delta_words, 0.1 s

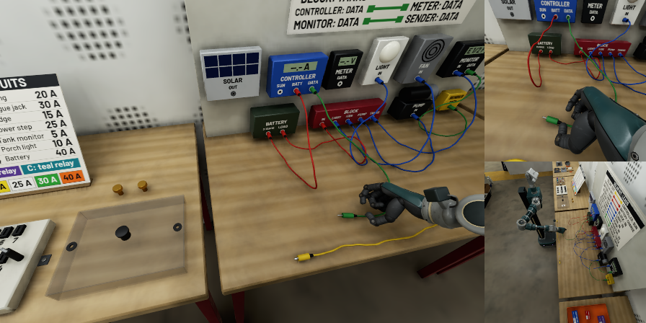R 316 481 298, -55 84 3, 6 1 100, 14, tips 17 26 106, 17 67 107, 7 44 74, -10 40 66, -22 39 60. Base. Head -12 45. Camera 517, 0 71 71, 100 0 0

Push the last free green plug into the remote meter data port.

R left 4 down 2 open 1t500500499i500500500m500500500r500500500l501500499 B500500500
